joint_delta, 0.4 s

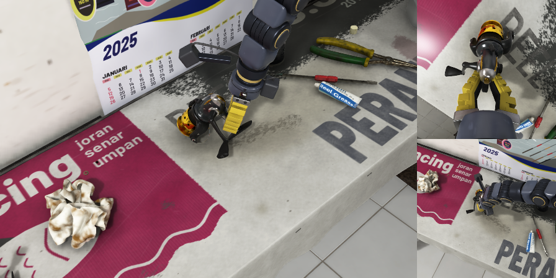R joints -30 25 9 12 159 -15 59, 565 126 52, 24 -14 -96, -56 -83 -3, 3. Camera 785 619 564, -23 -66 -72, -92 39 -6

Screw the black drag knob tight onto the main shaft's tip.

R460508534484545483421497
